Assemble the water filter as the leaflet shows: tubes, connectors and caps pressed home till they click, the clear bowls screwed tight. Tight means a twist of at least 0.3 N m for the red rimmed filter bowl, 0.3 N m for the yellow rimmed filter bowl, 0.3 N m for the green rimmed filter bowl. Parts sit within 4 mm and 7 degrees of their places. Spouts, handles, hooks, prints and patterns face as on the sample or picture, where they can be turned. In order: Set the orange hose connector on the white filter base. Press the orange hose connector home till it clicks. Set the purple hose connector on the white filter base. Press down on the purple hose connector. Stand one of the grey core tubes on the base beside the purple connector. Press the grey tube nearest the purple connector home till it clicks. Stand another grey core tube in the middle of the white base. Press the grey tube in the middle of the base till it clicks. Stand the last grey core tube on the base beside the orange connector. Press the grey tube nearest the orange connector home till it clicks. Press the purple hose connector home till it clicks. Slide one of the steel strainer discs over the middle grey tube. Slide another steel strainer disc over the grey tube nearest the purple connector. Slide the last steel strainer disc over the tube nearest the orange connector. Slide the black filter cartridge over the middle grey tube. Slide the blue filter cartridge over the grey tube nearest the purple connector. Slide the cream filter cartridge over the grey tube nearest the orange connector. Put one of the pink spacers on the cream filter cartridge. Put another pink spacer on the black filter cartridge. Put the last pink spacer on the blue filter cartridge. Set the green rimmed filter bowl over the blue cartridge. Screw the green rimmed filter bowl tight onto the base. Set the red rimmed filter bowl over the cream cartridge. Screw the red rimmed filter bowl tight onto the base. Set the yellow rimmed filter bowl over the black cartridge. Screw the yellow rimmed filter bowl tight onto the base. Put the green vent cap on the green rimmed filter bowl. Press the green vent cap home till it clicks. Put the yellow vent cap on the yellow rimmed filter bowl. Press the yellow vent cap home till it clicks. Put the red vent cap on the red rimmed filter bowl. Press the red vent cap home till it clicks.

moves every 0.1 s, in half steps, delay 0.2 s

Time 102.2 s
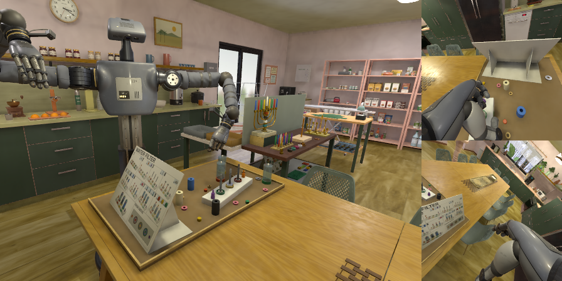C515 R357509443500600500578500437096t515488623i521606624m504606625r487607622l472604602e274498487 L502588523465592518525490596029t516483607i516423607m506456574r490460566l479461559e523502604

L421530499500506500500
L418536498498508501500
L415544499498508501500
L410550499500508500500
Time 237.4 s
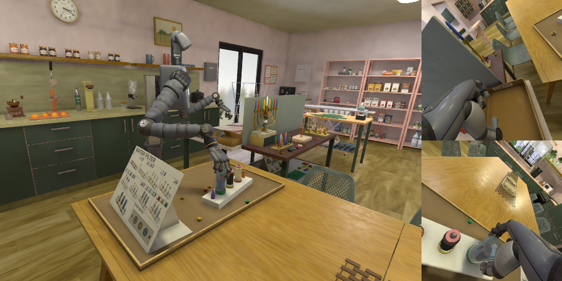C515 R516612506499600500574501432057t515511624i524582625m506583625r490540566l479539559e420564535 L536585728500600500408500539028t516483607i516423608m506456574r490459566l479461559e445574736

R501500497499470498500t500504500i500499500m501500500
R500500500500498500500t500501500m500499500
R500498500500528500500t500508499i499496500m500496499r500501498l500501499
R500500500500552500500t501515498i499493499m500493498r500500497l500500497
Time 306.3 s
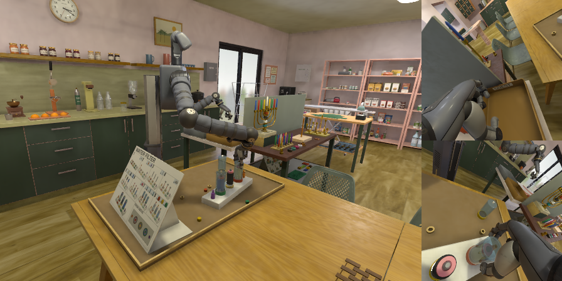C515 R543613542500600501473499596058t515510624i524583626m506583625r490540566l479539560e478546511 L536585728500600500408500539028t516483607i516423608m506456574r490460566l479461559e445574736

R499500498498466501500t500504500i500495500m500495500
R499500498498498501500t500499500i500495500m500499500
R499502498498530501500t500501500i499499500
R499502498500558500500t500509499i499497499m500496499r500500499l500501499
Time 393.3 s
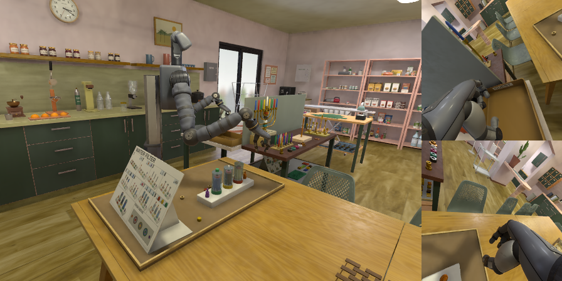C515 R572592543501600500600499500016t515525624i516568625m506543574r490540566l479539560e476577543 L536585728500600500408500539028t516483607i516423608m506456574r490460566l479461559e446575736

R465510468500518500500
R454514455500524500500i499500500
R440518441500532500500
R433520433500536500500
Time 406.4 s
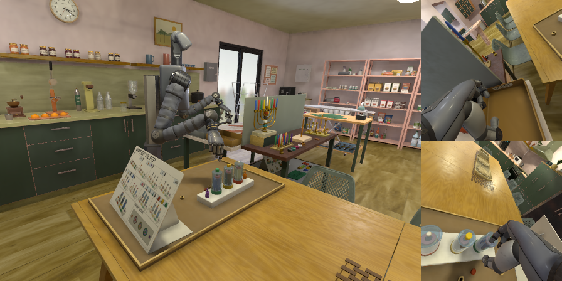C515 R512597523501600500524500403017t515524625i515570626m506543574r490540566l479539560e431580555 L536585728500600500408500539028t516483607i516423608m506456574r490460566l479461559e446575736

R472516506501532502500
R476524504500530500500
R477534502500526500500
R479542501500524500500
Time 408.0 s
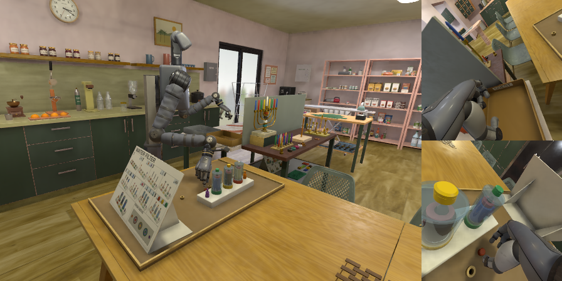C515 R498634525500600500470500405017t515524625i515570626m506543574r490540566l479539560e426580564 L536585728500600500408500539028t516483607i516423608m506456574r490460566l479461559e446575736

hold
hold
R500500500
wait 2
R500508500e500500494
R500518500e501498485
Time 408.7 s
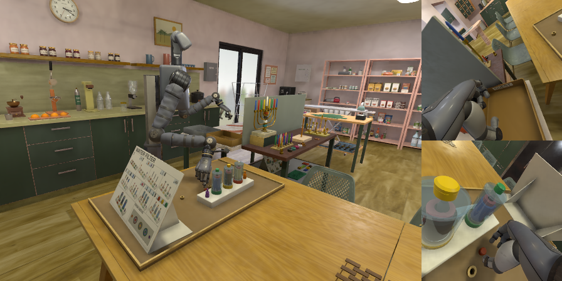C515 R498635525500600500470500405017t515524625i515570626m506543574r490540566l479539560e425580563 L536585728500600500408500539028t516483607i516423608m506456574r490460566l479461559e446574736

R500526500498500501500e502494476
R500530500e502492470
R498528501e503492473
R497520499t500504500i500495500e501494480
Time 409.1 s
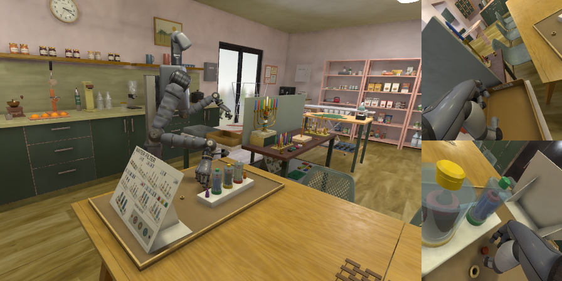C515 R498639525500600499469499405017t515524625i515570626m506543574r490540566l479539560e426579560 L536585728500600500408500539028t516483607i516423608m506456574r490460566l479461559e446575736

R500510500t500505500i500494500e502498489
R500506500t500505500i500494500
Rt500505500i500494500
Rt499505500i500494500
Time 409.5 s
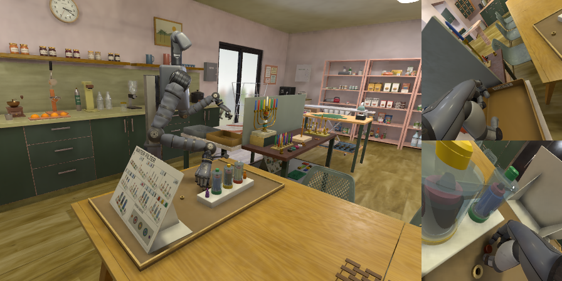C515 R497643525500600499470499405011t515528625i516565626m506543574r490540566l479539560e426578556 L536585728500600500408500539028t516483607i516423608m506456574r490460566l479461559e446575736

Rt500505500i501493500
Rt500503499i500496499
Rt501507498i501492497m500500498r500501498l500501498
Rt501509497i501490496m500500497r500500497l501500497
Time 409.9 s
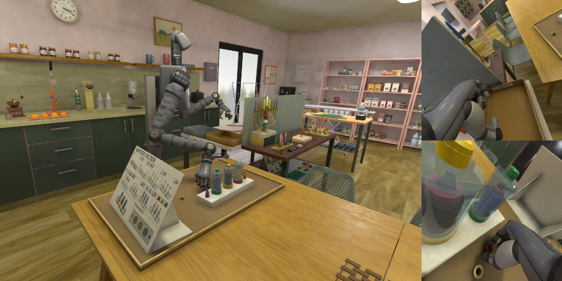C515 R498643525500600499470499405006t515531625i516561627m506543574r490540566l479539560e426578555 L536585728500600500408500539028t516483607i516423608m506456574r490460566l479461559e446575736

R500498500i501491497l501501497
R500486500t501511497i502490497m500500497r500500497l501501497
R500470500m500500497r500500497
R500450500m500500497l500500498
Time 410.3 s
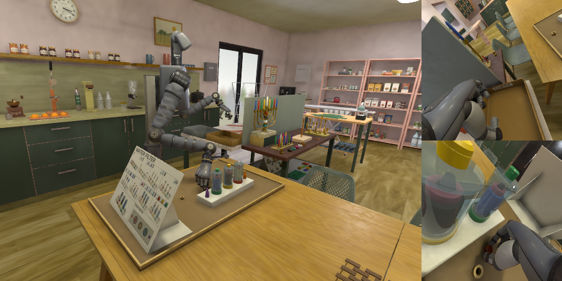C515 R498643525500600499470499405006t515531625i516560626m506543572r490540563l479539557e426578556 L536585728500600500408500539028t516483607i516423608m506456574r490460566l479461559e446575736

R504432501500498500500m500500497r500500497l500500498
R512420504500494500500e501492478
R519414506500492500500m500500497r500501497l500501498e507492474
R524418508500488500500e516496473
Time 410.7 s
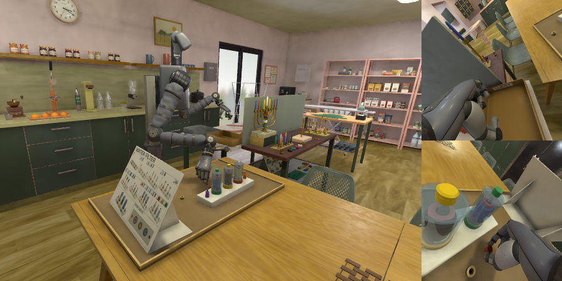C515 R498633525500600499470499405006t515531625i516560626m506543568r490540560l479540554e425577555 L536585728500600500408500539028t516483607i516423608m506456574r490460566l479461559e446575736

R531424510500484500500m500500497l500501498e524500472
R539430513501480502500m500500497r499501499e533500469
R545436513501478502500e541500468
R554444514500474500500e548500468
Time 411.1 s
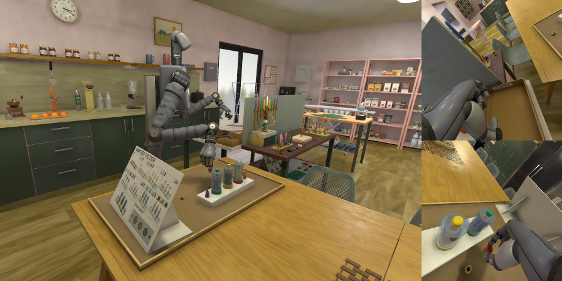C515 R504613527500600499480499402006t515531625i516560626m506544565r490541557l478541552e428576549 L536585728500600500408500539028t516483607i516423608m506456574r490460566l479461559e446575736

R560452519500470500500m500501499r500501499e552500468
R567458520500466500500e557498469
R572464523500464500500e559498470
R575466524500464500500e562496471
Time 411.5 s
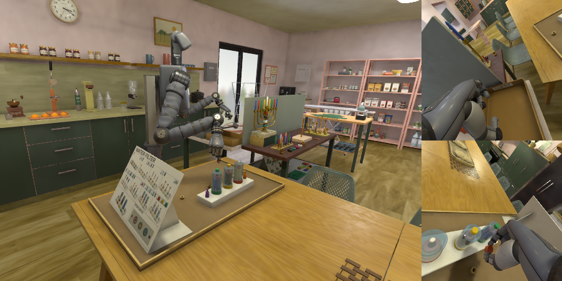C515 R514603530500600499497499400005t515532625i516560626m506544563r490542557l478541551e438576542 L536585728500600500408500539028t516483607i516423608m506456574r490460566l479461559e446574736

R575468524502462499500
R572470523502464499500
R565480521500466500500
R552500515499474498500
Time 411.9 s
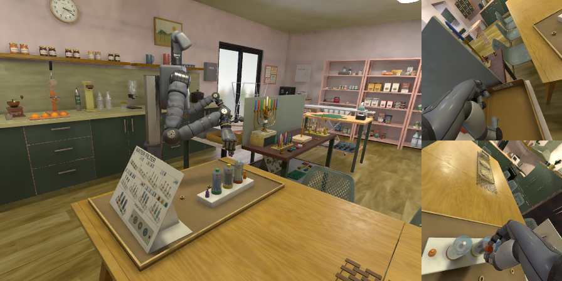C515 R532595536500600499528499404006t515532625i516560626m506545563r490542556l478541551e451575536 L536585728500600500408500539028t516483607i516423608m506456574r490460566l479461559e446574736

R536522512499480498500
R520532508
R510534503502496499500
R503526501502498499500
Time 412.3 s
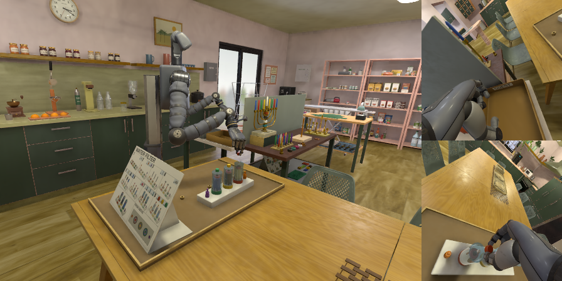C515 R542596539500600499545499410006t515532625i516560626m506545563r490542556l478541551e459574534 L536585728500600500408500539028t516483607i516423608m506456574r490460566l479461559e446575736

R500516500
hold
hold
hold
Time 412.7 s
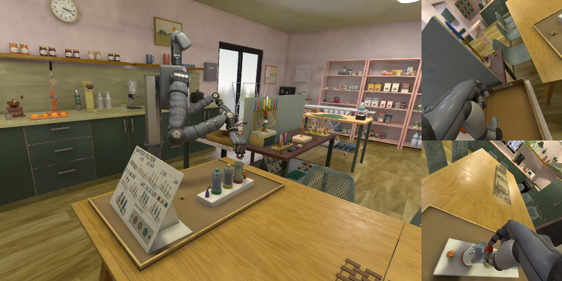C515 R542601539500600499545499411006t515532625i516560626m506545563r490542556l478541551e458575535 L536585728500600500408500539028t516483607i516423608m506456574r490460566l479461559e446574736

Rt502511497r500501499
hold
hold
R500502500
hold
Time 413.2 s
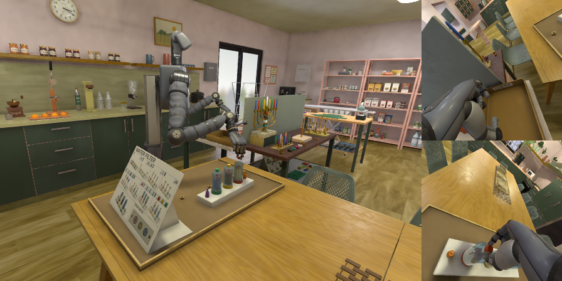C515 R542601539500600499545499411006t516532625i516560626m506545563r490543556l478541551e457575535 L536585728500600500408500539028t516483607i516423608m506456574r490460566l479461559e446574736

hold
hold
R500504500503500501500e500496494
R499508498505500502500
R501512497505500502500
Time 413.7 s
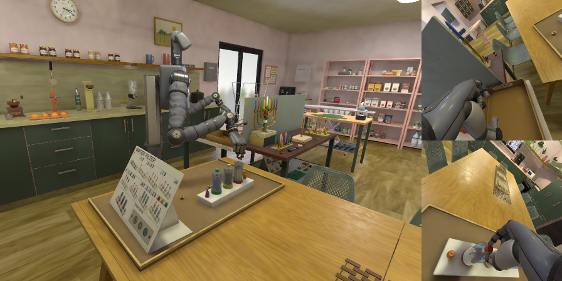C515 R542601539500600500545500411006t516532625i516560626m506545563r490543556l478541551e457575535 L536585728500600500408500539028t516483607i516423608m506456574r490460566l479461559e446574736

R502516499505500502500
R500516500
R500516500t501508498i500493498
R500512500t500503499i500498499
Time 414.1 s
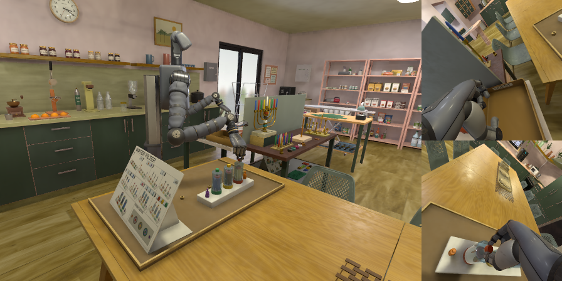C515 R543604539498600503545504411006t516532625i516560626m506545563r490543556l478541551e457575535 L536585728500600500408500539028t516483607i516423608m506456574r490460566l479461559e446574736

R500506500t500499500i500501500
Rt500498500i501502500
Rt500497500i500503500
Rt500496500i500504500
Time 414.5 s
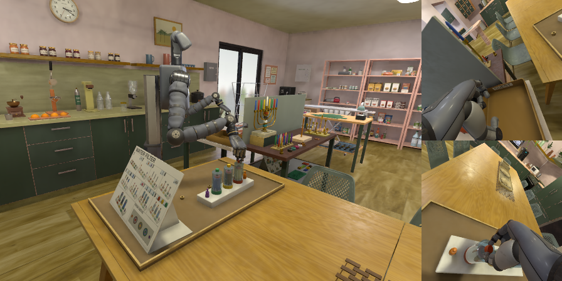C515 R543606539498600503545504411008t516530625i516561626m506545563r490543556l478541551e456575536 L536585728500600500408500539028t516483607i516423608m506456574r490460566l479461559e446574736

Rt500495500i499508500m500499505r500498504l500499502
Rt500497500i499508500m500499504r500499504l500498505
Ri499508500m500500506r500498507l500499504
R500498500i499505500m500500506
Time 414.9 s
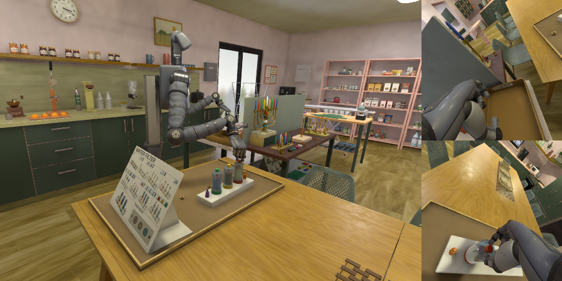C515 R543606539498600503545504411014t516526625i516566625m506544565r490542558l478541552e456575536 L536585728500600500408500539028t516483607i516423608m506456574r490460566l479461559e446574736

R500488500t499500500i499503500m500500506r500500504l501500502
R501476497497500499500i499498500m500500505r500500502l500500502
R507470485495500498500i500497500m500500502r500500502l500500502
R513476472495500498500m500500502l500500502
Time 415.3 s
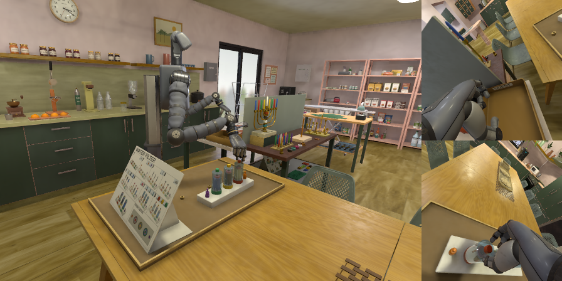C515 R542605539498600503545504411018t516525625i515572625m507543571r490541563l478540556e457575536 L536585728500600500408500539028t516483607i516423608m506456574r490460566l479461559e446574736

R510498475i500498500r500500502
R505518485
R501526496i500499500
R496526501l501499501
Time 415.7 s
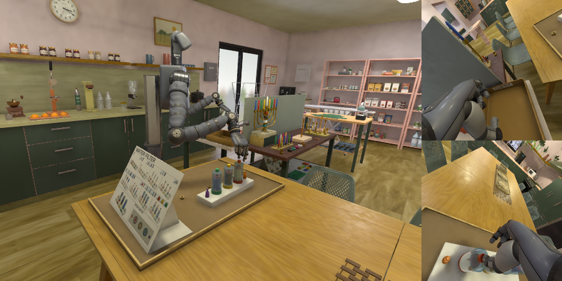C515 R545602535500600501545501411016t515525625i515569625m507543574r490541566l478540559e458574534 L536585728500600500408500539028t516483607i516423608m506456574r490460566l479461559e446574736

R492536503498500501500
R492542501
R494542500t500497501
R497542497t499495502
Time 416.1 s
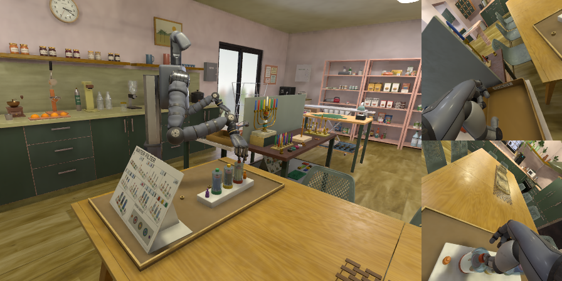C515 R544603535502600500546499411012t515529623i515569625m507543574r490541566l479539560e457574534 L535585729500600499408500539028t516483607i516423608m506456574r490460566l479461559e446574736

Rt499493502
Rt499492503
Rt499491503
R497530497t499491503
R497518497t498484503i500505500e498498494
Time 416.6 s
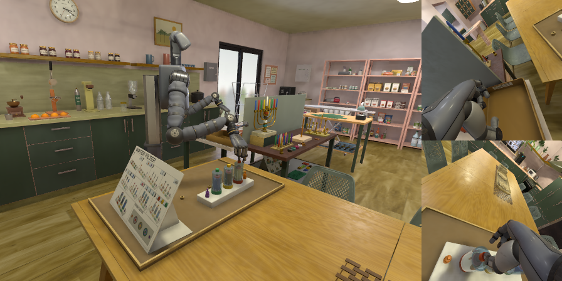C515 R544603535502600501546500411011t516530623i515569625m507543574r490541566l479539560e456574534 L535585728500600499408500539028t516483607i516423608m506456574r490460566l479461559e445574736

R499494496t498472502i500513500
R501470497t498461499i500520500
R511440496t499470497
R520422491t500495499
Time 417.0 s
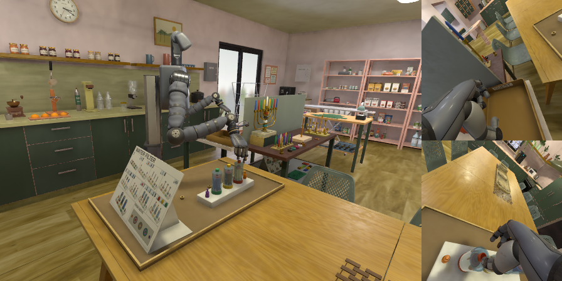C515 R544602534500600501545501411033t515513626i515577626m507543575r490541566l479539560e457574533 L536585727500600500408500539028t516483607i516423608m506456574r490460566l479461559e446575736

R526426489t500508501
R527440486t500510501
R523456487e537482484
R516466490
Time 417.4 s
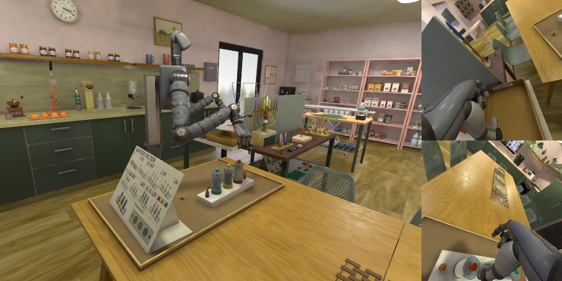C515 R548587533500600500545500411051t515500624i515589625m507543575r490541566l479539560e465572531 L536585728500600500408500539028t516483607i516423608m506456574r490460566l479461559e446575736

R507478495t500501500
R504486499
hold
R502500499
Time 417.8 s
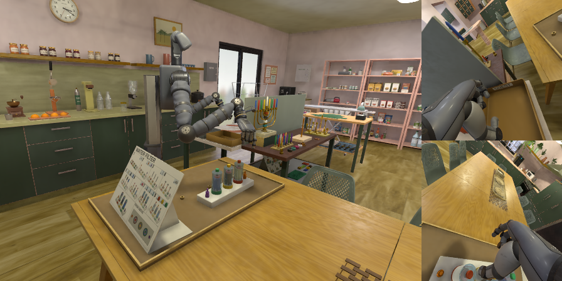C515 R551581531500600500545500411048t515504624i515589625m507543575r490541566l479539560e472569529 L536585728500600500408500539028t516483607i516423608m506456574r490460566l479461559e446575736

hold
hold
hold
hold
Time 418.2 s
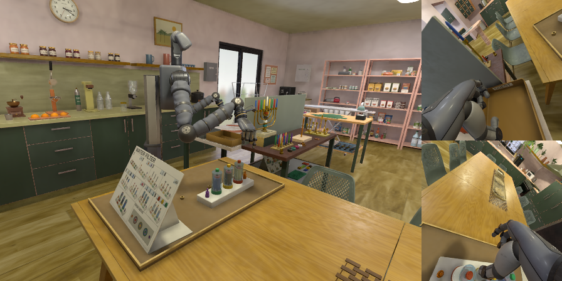C515 R552580531500600500545500411047t515504624i515589625m507543575r490541566l479539560e472569529 L536585728500600500408500539028t516483607i516423608m506456574r490460566l479461559e446575736

hold
hold
hold
hold
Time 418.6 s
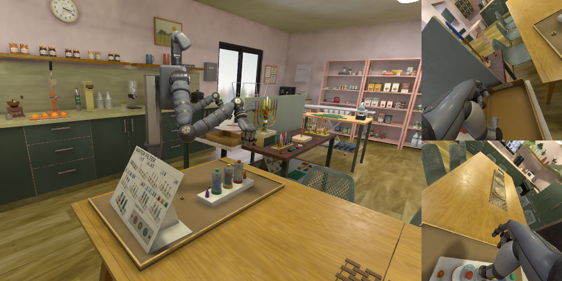C515 R551580531500600500545500411047t515504624i515589625m507543575r490541566l479539560e472569529 L536585728500600500408500539028t516483607i516423608m506456574r490460566l479461559e446575736

hold
hold
hold
hold
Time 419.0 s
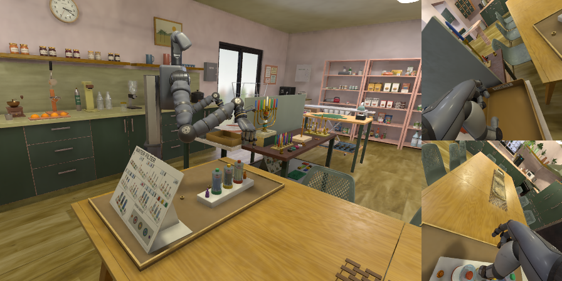C515 R551580531500600500545500411047t515504624i515589625m507543575r490541566l479539560e472569529 L536585728500600500408500539028t516483607i516423608m506456574r490460566l479461559e446575736

done
